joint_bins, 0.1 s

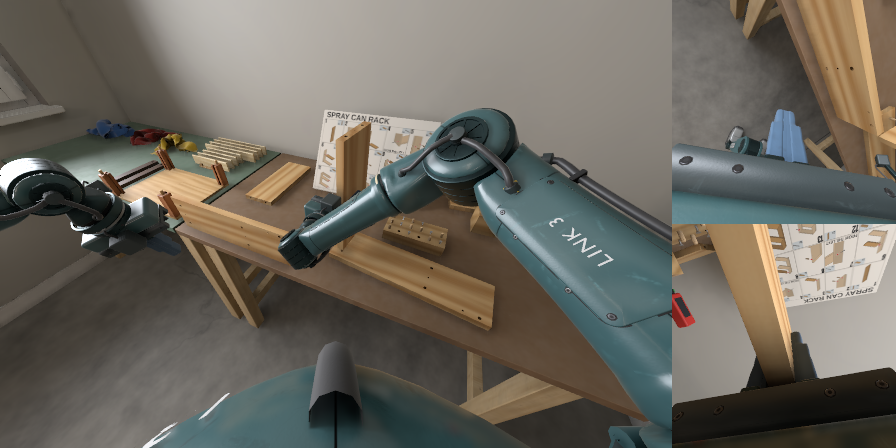R joints 101 -12 -133 84 -142 108 135, 570 -40 200, 85 -52 0, 52 85 -1, 18. L joints 88 84 -88 119 -92 69 -118, 428 342 161, 32 -18 -93, 39 -87 30, 0. Torso joints 360. Base. Head 0 42. Camera 113 0 515, 74 0 -67, 0 -100 0

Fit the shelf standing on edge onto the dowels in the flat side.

126 128 128 127 126 126 130 2 128 128 128 128 128 128 128 0 128 128 128 128 128 128
